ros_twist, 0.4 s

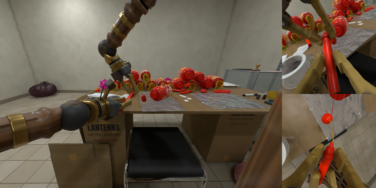R 488 -361 105, -31 -37 -87, -94 -4 35, 22. L 471 -303 76, 25 -95 -18, -97 -25 -1, 18. Head -46 18. Camera 152 -67 241, 66 -68 -32, -72 -70 1

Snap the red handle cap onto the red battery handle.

right_twist: {linear: {x: -0.002, y: 0.008, z: -0.006}, angular: {x: -0.34, y: -0.01, z: 0.13}}
right_gripper: {position: 0.009}
left_twist: {linear: {x: 0.000, y: 0.000, z: 0.000}, angular: {x: 0.00, y: 0.00, z: 0.00}}
left_gripper: {position: 0.008}
head: {pan: 0.00, tilt: 0.00}
